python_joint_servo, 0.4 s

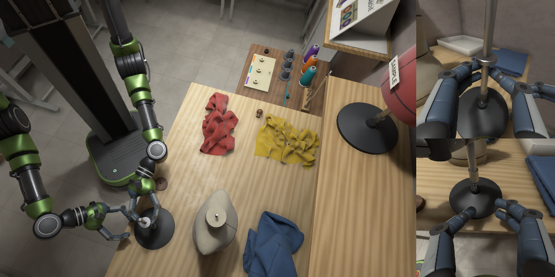R joints 3 19 58 62 -85 5, 658 -74 55, 63 57 -53, 71 -70 10, 33, tips 0 -26 145, 12 25 146, -12 24 146. L joints -11 10 68 93 -46 -7, 695 0 134, 95 -30 -13, -30 -95 -2, 8, tips 0 12 145, 12 -13 147, -12 -13 147. Torso joints 694. Camera 863 104 926, -37 25 -89, 52 86 3
right.servo_j([0.060, 0.340, 1.006, 1.086, -1.490, 0.084])
right.gripper.move(0.033)
right.move_thumb(0.000, -0.026, 0.145)
right.move_index(0.012, 0.025, 0.146)
right.move_middle(-0.012, 0.024, 0.146)
left.servo_j([-0.201, 0.180, 1.183, 1.616, -0.804, -0.116])
left.gripper.move(0.008)
left.move_thumb(0.000, 0.012, 0.145)
left.move_index(0.012, -0.013, 0.147)
left.move_middle(-0.012, -0.013, 0.147)
torso.move(0.694)

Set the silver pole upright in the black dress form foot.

right.servo_j([0.060, 0.335, 1.015, 1.086, -1.492, 0.089])
right.gripper.move(0.034)
right.move_middle(-0.012, 0.025, 0.146)
left.servo_j([-0.197, 0.190, 1.137, 1.648, -0.811, -0.152])
left.gripper.move(0.000)
left.move_thumb(0.000, 0.001, 0.141)
left.move_index(0.012, -0.001, 0.142)
left.move_middle(-0.012, -0.002, 0.142)
